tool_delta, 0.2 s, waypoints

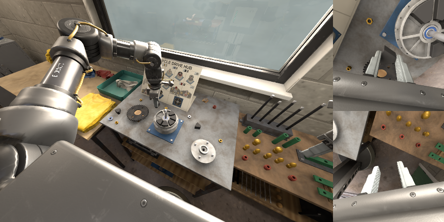R 477 356 136, 0 100 0, 98 0 18, 39. L -60 477 483, 0 100 0, -10 0 -99, 32. Base. Head 22 49. Camera 607, 0 75 66, 100 0 0

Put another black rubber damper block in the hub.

R499500500500500499500 L562534484500501500468 B500500500
